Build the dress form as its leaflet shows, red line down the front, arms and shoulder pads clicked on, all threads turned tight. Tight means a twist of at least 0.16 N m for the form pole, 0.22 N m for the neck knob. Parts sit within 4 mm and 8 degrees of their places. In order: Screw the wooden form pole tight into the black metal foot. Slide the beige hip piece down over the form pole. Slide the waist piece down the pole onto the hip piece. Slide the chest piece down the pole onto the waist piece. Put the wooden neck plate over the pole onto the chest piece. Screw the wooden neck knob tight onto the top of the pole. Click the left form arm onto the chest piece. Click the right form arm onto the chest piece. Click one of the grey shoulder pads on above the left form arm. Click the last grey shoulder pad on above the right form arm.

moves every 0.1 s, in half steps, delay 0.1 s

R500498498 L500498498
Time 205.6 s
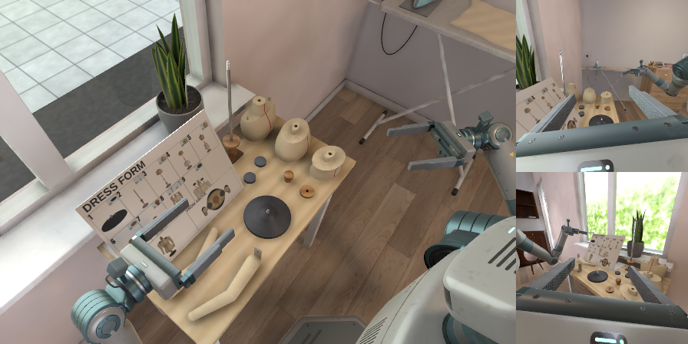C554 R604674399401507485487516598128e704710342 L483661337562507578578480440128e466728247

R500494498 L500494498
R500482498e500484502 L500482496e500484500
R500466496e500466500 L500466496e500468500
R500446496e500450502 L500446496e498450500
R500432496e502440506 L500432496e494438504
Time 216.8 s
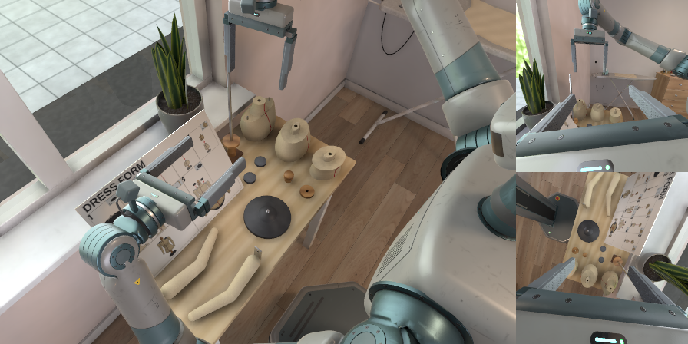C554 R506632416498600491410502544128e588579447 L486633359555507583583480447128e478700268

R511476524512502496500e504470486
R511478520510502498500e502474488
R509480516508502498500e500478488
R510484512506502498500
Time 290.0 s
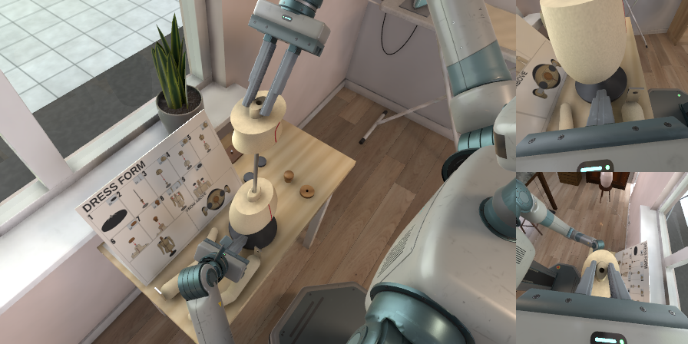C554 R506610365465577447417500556028e599571447 L501731355535565568589500454000e511719239

R500500500
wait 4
R502500500
hold
hold
R502510502
R502520502500498500500
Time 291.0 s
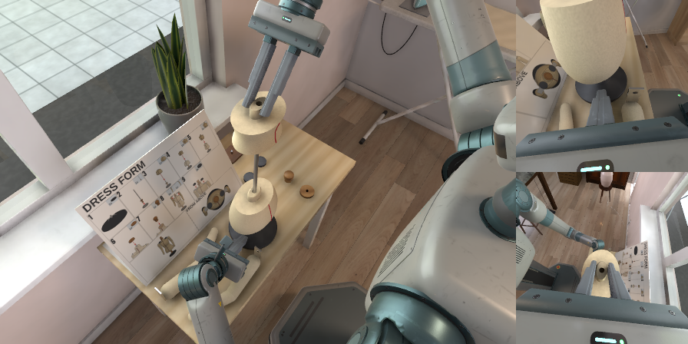C554 R506610365465577447417500556028e599572447 L501731355535565568589500454000e511719239

R502530504
R502536502
R502542502
R502550500
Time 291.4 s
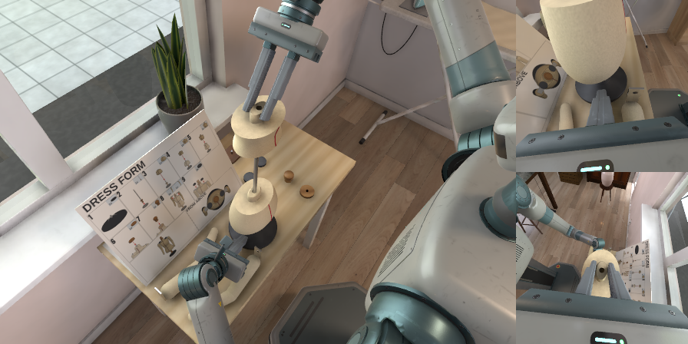C554 R506614365465577447416500555028e599574448 L501731355535565568589500454000e511719239

R502570500
R500592500e493536516
R500612500e491544518
R500620500e489546518
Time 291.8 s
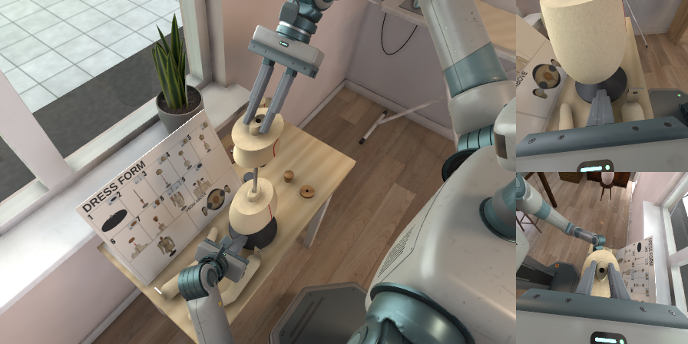C554 R506622365465577447416500555028e598578450 L501731355535565568589500454000e511719239

R502624500e487552518
R502624500e483552515
R502624500e482554513
R502622502e480554511
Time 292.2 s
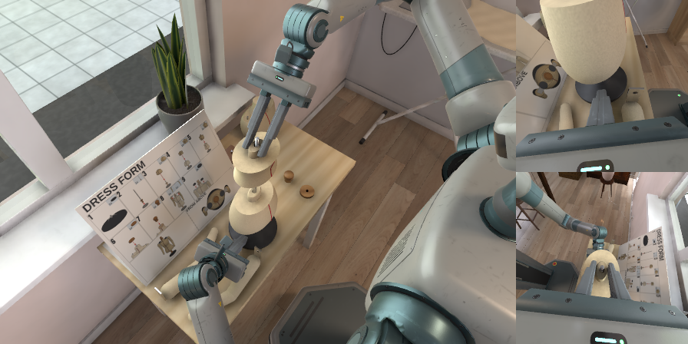C554 R506644366465577447416500555028e596586453 L501731355535565568589500454000e511719239

R502614500
R502598500
R502578500
R502560500
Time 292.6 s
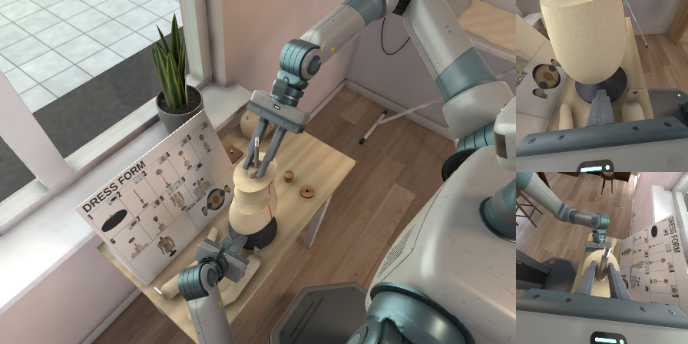C554 R506662366465577447416500555028e593594454 L501731355535565568589500454000e511719239

R502544500
R502536500
R502524500
hold
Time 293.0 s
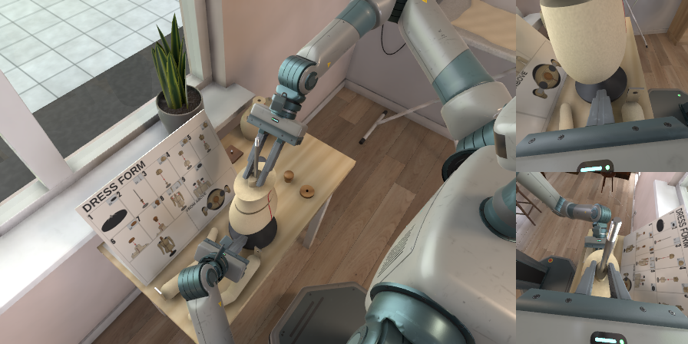C554 R506671366465577447416500555028e592598455 L501731355535565568589500454000e511719239

hold
R500502500500500500532
hold
hold
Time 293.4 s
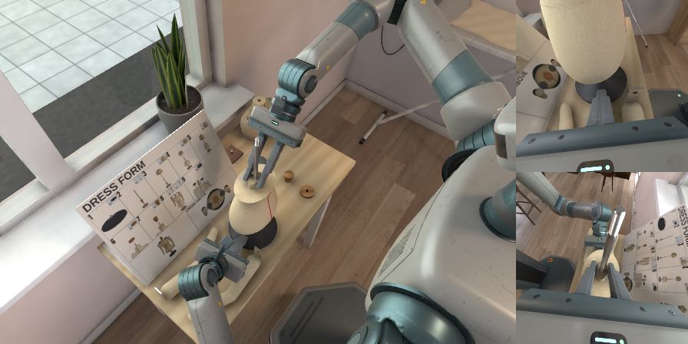C554 R506672366465577447416500555028e591599455 L501731355535565568589500454000e511719239

R500498500
hold
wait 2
R510480512
R519460527
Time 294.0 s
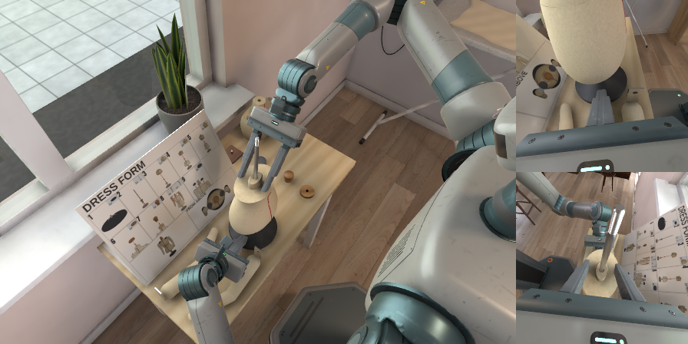C554 R506672366465577447416500555060e591599455 L501731355535565568589500454000e511719239

R530436545500504500500e566474510
R538424561502510500500e586466511
R539428585502526498500
R536442607504542498503
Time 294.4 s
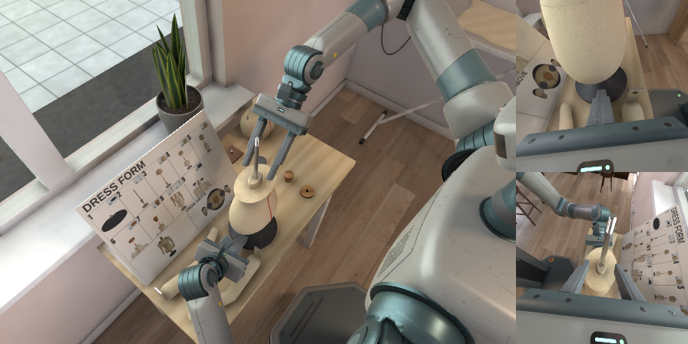C554 R508666370465577447417500556060e600596457 L501731355535565568589500454000e511719239

R534468629504554496500
R527490643504560496503e616490504
R523510651502562496500e604500502
R519522651502564494503
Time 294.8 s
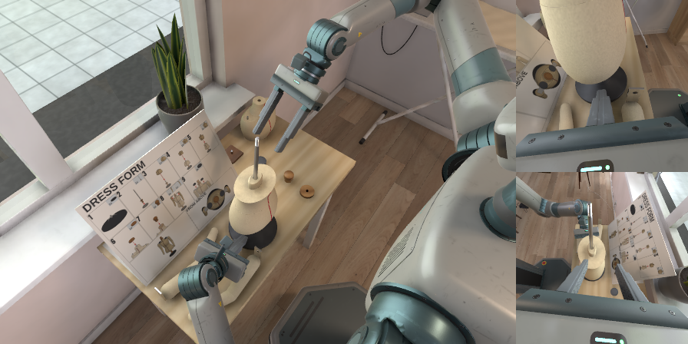C554 R514658390454579459434500575066e619593458 L501731355535565568589500454000e511719239

R517528647504566494500
R517532639504568494505
R516530631504570494500
R514530627502570494500
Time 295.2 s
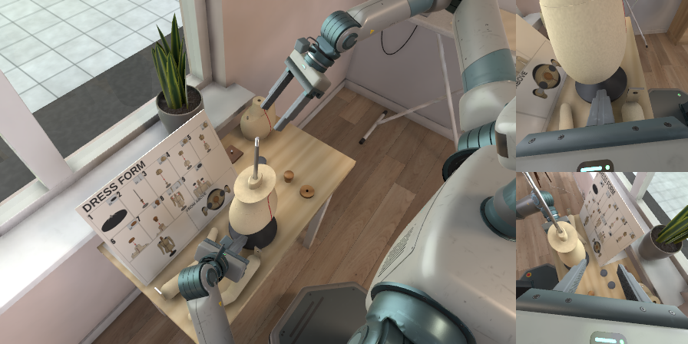C554 R516661411446580475459501591075e632594459 L501731355535565568589500454000e511719239

R516530631502570494500e522508499
R517534637502568494500e518510501
R519540643502566494500e510510500
R517546645500566494500
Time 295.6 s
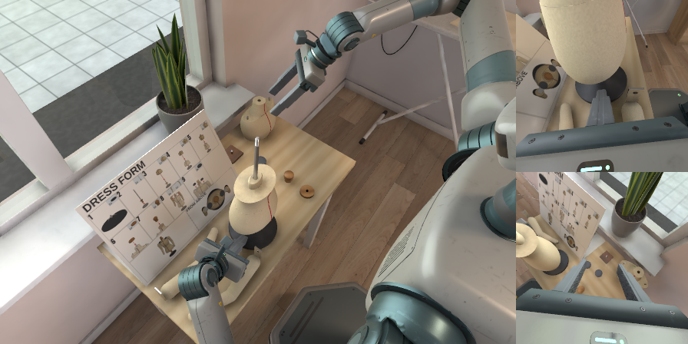C554 R519667434443582500501501600074e637596459 L501731355535565568589500454000e511719239

R509558640500564494500
R500568630500562496500
R484580604502554496500
R473582577502542498500e432526512
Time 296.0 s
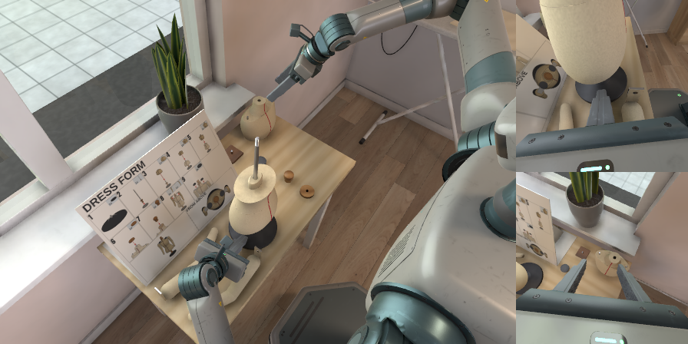C554 R520675456449584518535501594074e635599459 L501731355535565568589500454000e511719239

R470572549502526500500e436520508
R473556529e452520506
R482534513e468512503
R492518504500502500500e482506501
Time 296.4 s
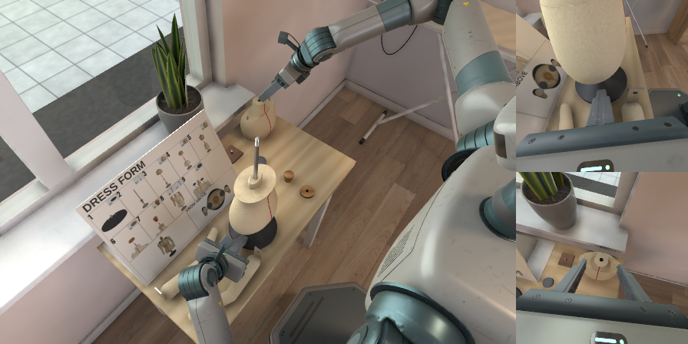C554 R516687467454584528551500586074e626602461 L501731355535565568589500454000e511719239

Re492506502
hold
hold
hold
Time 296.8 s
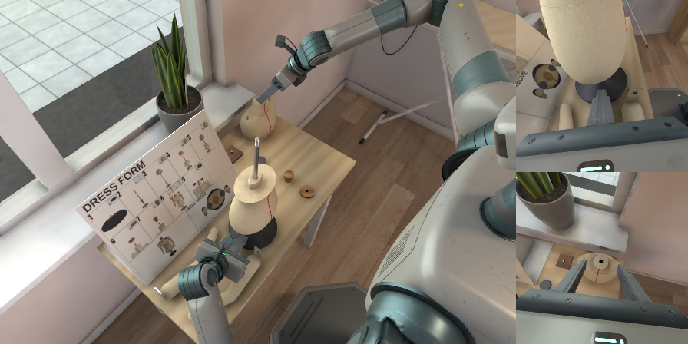C554 R515689467454584528552500585074e625603461 L501731355535565567589500454000e511719239

R488516504
R478536507
R465560515e450524502
R463570519
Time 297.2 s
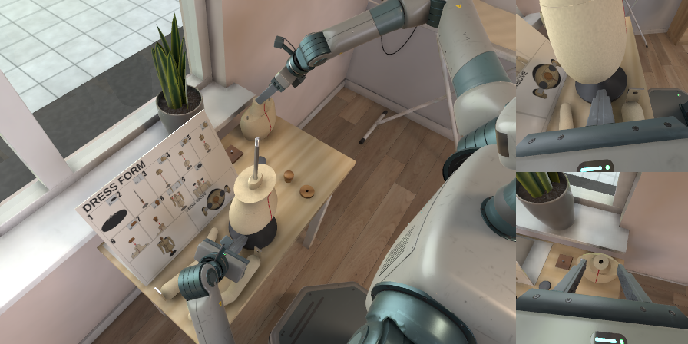C554 R514691468454585528552500585074e623605461 L501731355535565568589500454000e511719239

R465564519
R473550515
R484530509
R492516506
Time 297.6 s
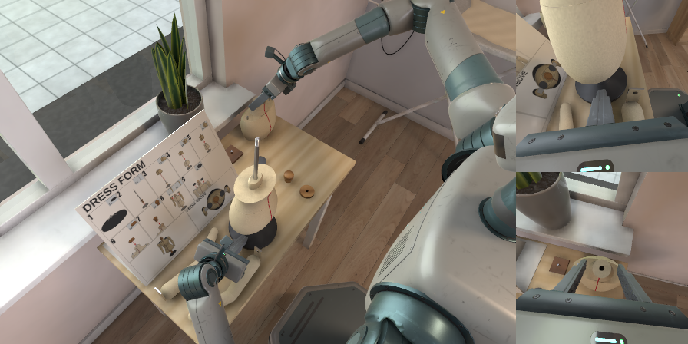C554 R508702471455585528552500585074e616609461 L501731355535565568589500454000e511719239

hold
hold
hold
R500498498500500500460
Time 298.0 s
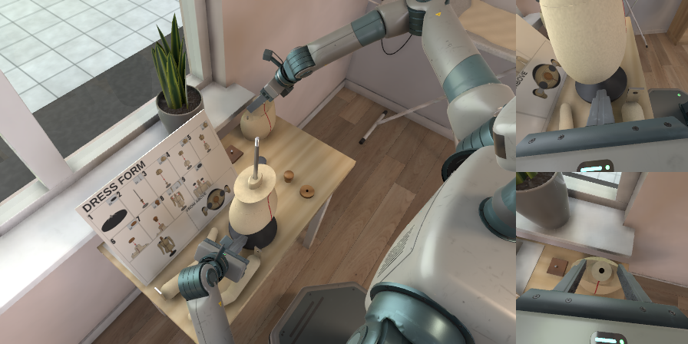C554 R507704472454585528552500585074e614610462 L501731355535565568589500454000e511719239

R500498498500500500460
R500498498500500500460
R500498500502500500460
R500498500502500500490
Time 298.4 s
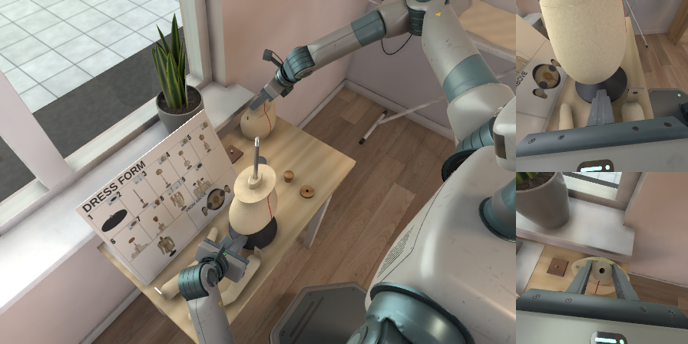C554 R507704471454585528552500585047e614610462 L501731355535565568589500454000e511719239

R500498500500500500490
R500498500500500500490
hold
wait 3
R500472498
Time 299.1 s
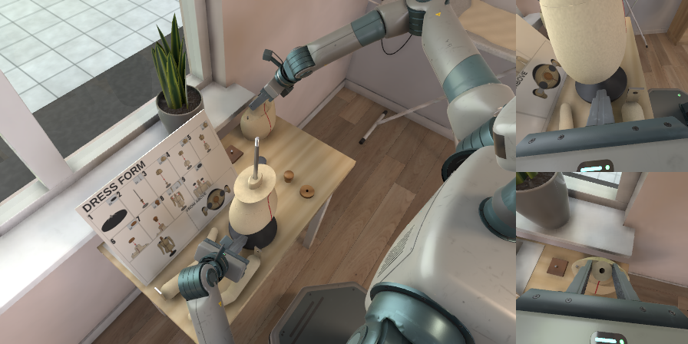C554 R507704472454585528552500585047e614610462 L501731355535565568589500454000e511719239

R500442494e506466496
R499404478
R499378458
R498368438500498500500e512432488
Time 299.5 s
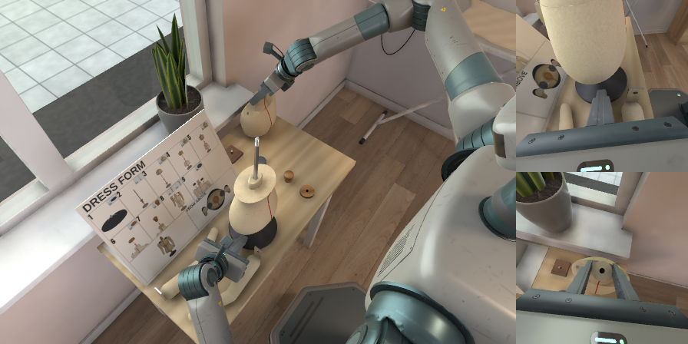C554 R507695470454585528552500585047e615607461 L501731355535565567589500454000e511719239

R497368422e506430486
R497372412e501430484
R497376406500498500500e495430482
R497376402e491430480
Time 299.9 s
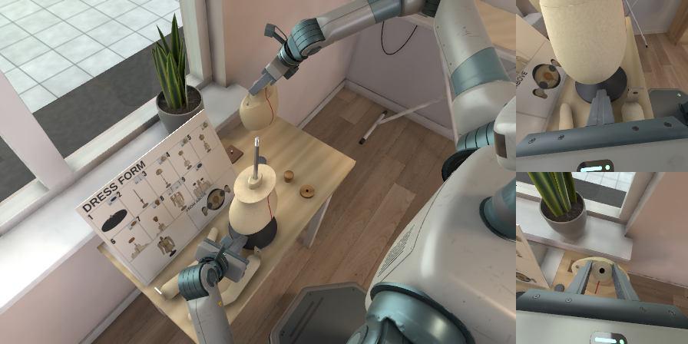C554 R507678460454585528551500586047e617596459 L501731355535565568589500454000e511719239

R497376402500498500500e487426476
R497376402e485424473
R495374406500498500500e483422469
R495372410500496500500e485422465
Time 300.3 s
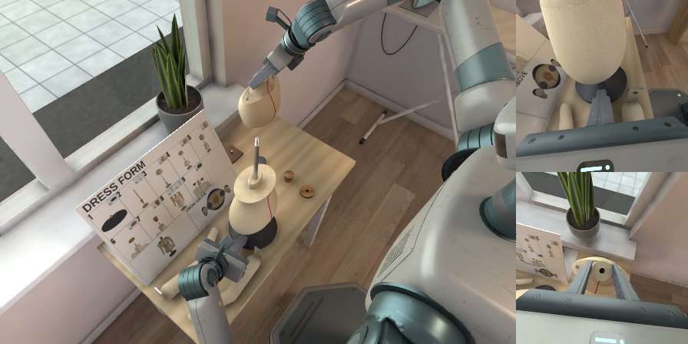C554 R507659446454585527551500586047e616585456 L501731355535565568589500454000e511719239

R497368414e487422464
R497366418e487422460
R497366418500498502500e487422458
R495368416e484422453
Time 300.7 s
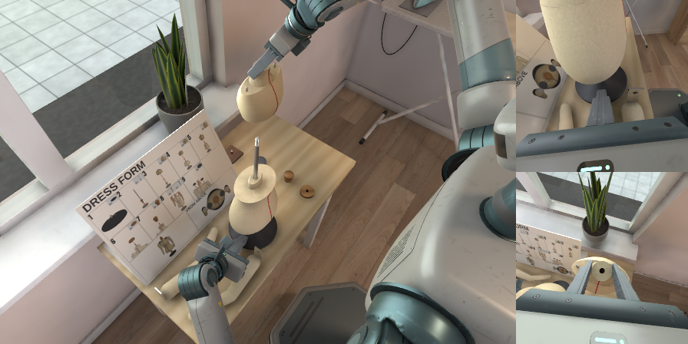C554 R506636431454585526549500587047e614572450 L501731355535565568589500454000e511719239

R495372410500496502500e482422449
R495380402e476422443
R496388394
R496396386502498500500
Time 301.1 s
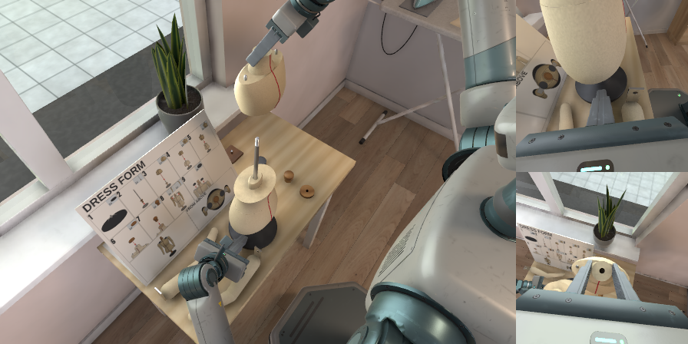C554 R506616417453585526548500588047e612560443 L501731355535565568589500454000e511719239

R496402380
R496408376500498500500
R496414372500498500500e465430421
R494422368e463432417
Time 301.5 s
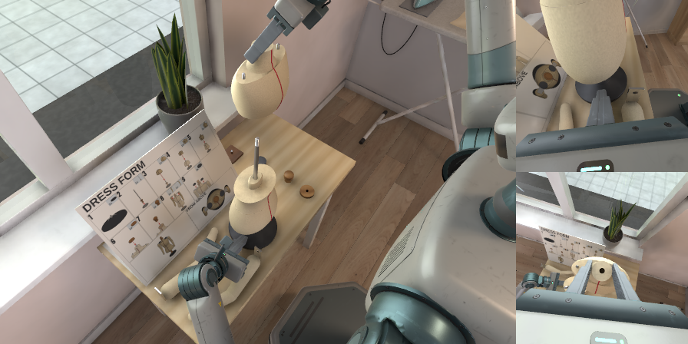C554 R505601398453585526547500588047e606548432 L501731355535565568589500454000e511719239

R495432366500496502500e461434413
R494458368e459444417
R496484380e460456427
R499514412500498500500
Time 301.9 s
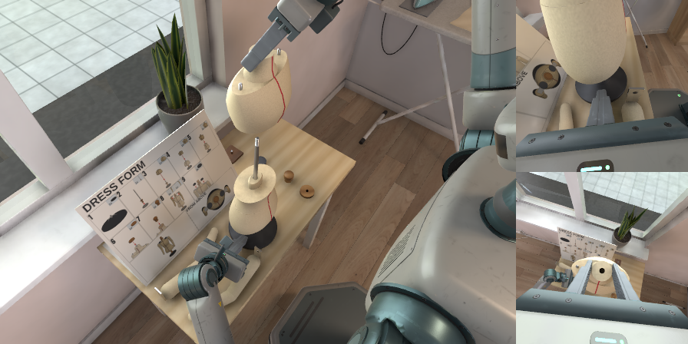C554 R505592377452584525546500589047e601538418 L501731355535565568589500454000e511719239

R500528450
R501528480
hold
hold
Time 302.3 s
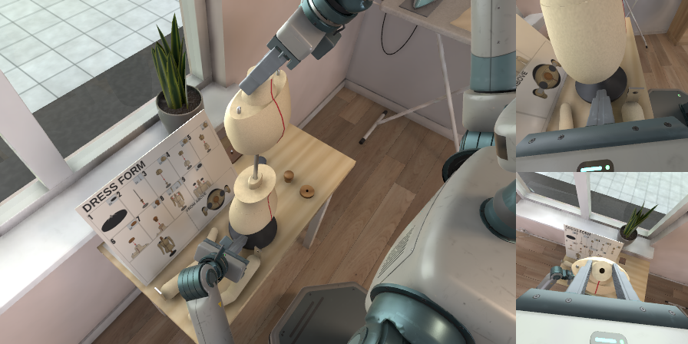C554 R504595368452584525546500589047e596535412 L501731355535565568589500454000e511719239

hold
hold
R504510502
R504520506
R504532506
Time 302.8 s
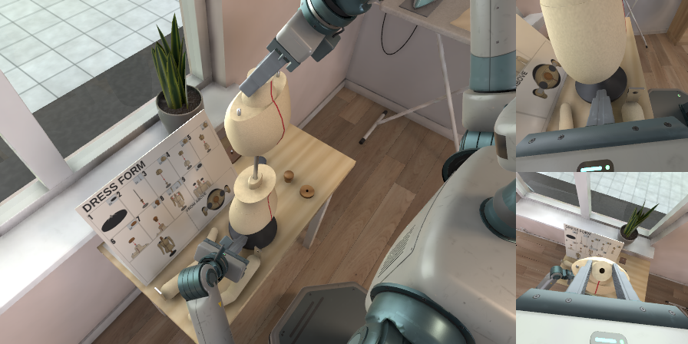C554 R504596368452584525545500589047e596535412 L501731355535565568589500454000e511719239

R504538506
R504548502
R502560502
R502582500e476516509
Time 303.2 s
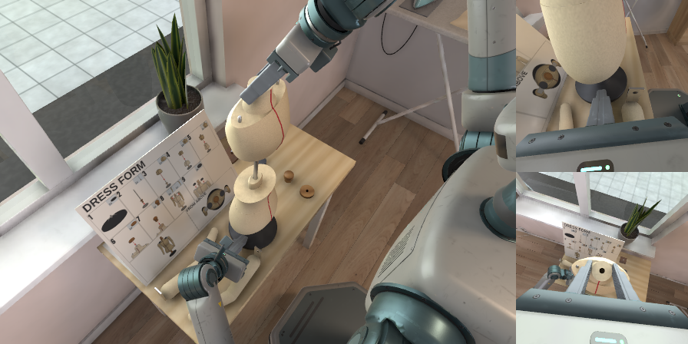C554 R505602369452584525546500589047e595536414 L501731355535565568589500454000e511719239

R502604500e466520511
R502620500e456526510
R504626500e448530510
R502620502e444532508
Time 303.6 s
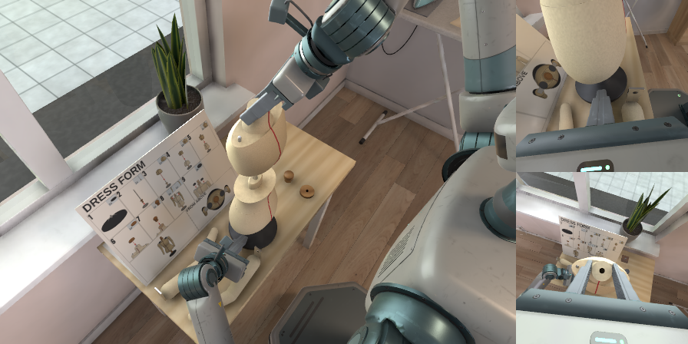C554 R504614369452584525546500589047e590539415 L501731355535565568589500454000e511719239

R504610500498500498500e446532506
R504586500e454526504
R504566500
R504548500
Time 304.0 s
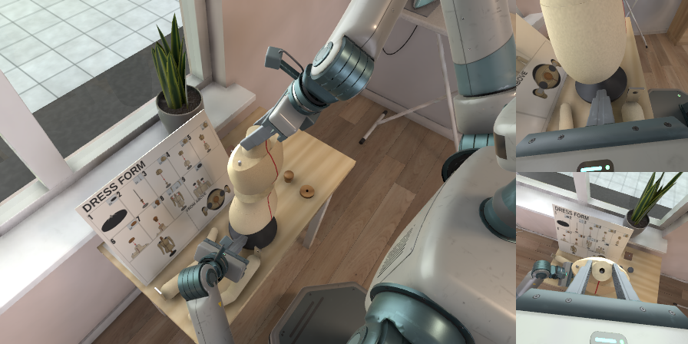C554 R504635369452584524546500589047e581544416 L501731355535565568589500454000e511719239

R502538500
R502524500
hold
hold
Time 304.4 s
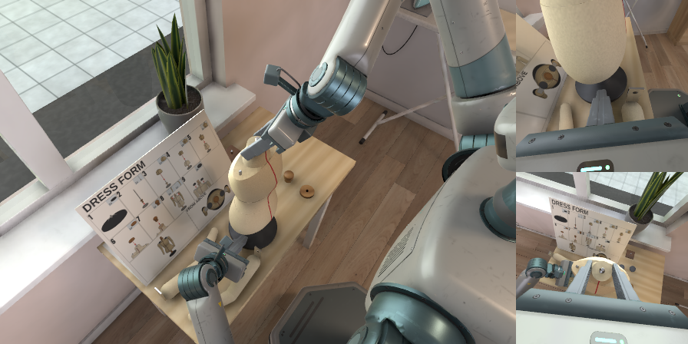C554 R504642369453585524545500589047e577546417 L501731355535565568589500454000e511719239

R502500500500500500529
hold
hold
hold
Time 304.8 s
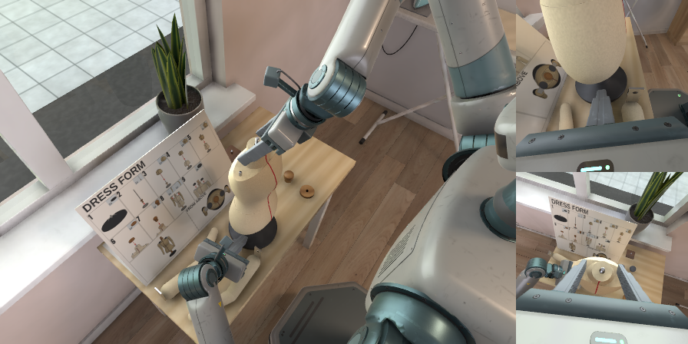C554 R504643369452585524545500589076e577547417 L501731355535565568589500454000e511719239

R502500500
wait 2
R514478494
R528454487
R543424479500496500500e562460488
R555410476500490500500
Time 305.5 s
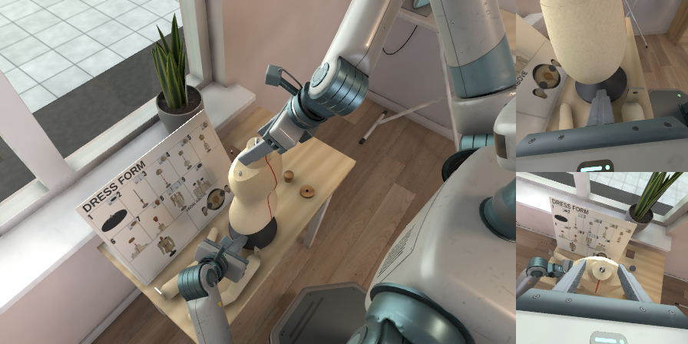C554 R506640369453585524546500589076e579545416 L501731355535565568589500454000e511719239

R558410490500474500500
R558424510500456500500
R555454542500440500500
R552484570500432500500
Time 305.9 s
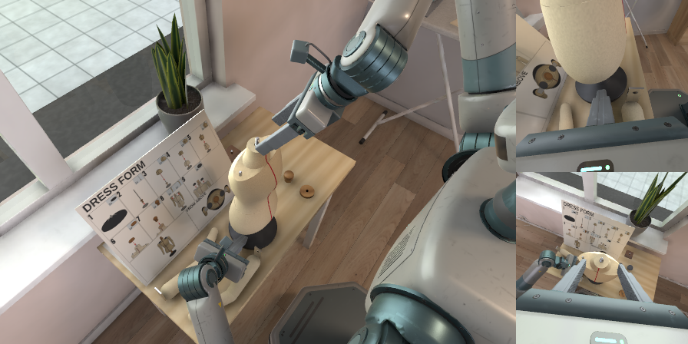C554 R513628366451584521539500592076e593541420 L501731355535564568589500454000e511719239

R547518588500428500500e629634646
R543542596500428500497e626652634
R537568589500426500500e614660614
R535588581500426500500
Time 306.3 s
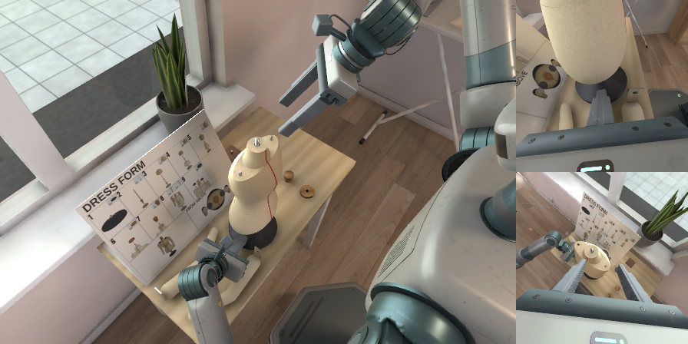C554 R521627378447585499499500600073e612559442 L501731355535565568589500454000e511719239

R532604569502426500500
R532618559502428500500
R532628549500428502500e555632542
R534634545500428502497
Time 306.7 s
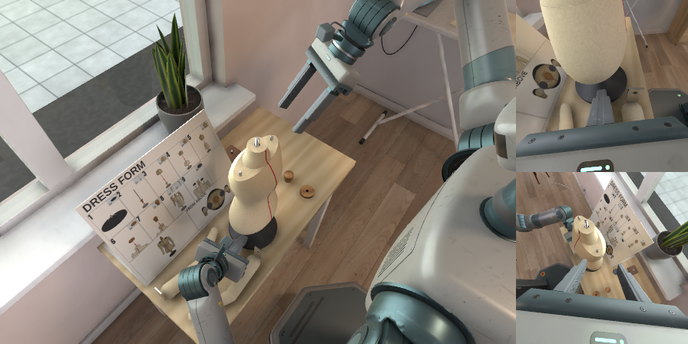C554 R526639389450585481464500593073e626584456 L501731355535565568589500454000e511719239

R537638543498428504500
R539638543498430504500
R540640545496432506500
R542638547496432504500e514586510
